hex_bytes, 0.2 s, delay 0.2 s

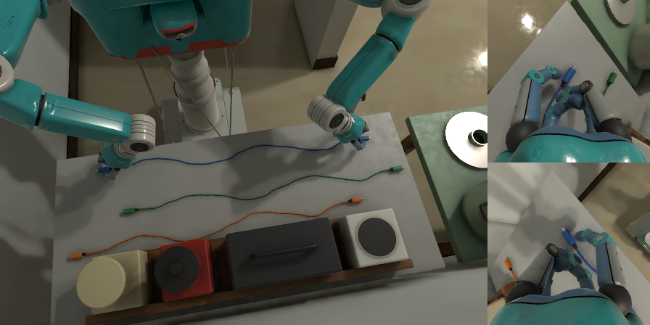R -370 806 276, -64 76 -10, 75 65 9, 0, tips 0 15 99, 22 0 123, 0 -15 78, -22 0 123. L 337 809 368, 65 75 8, 75 -66 11, 0, tips 0 -15 99, 22 0 123, 0 15 77, -22 0 123. Base. Camera 840, 0 94 33, 100 -1 0

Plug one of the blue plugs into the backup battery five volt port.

7FF814849800800800FFF8008008008008008008008008008008008008037E9840800800800FF1800800800800800800800800800800800800800800800
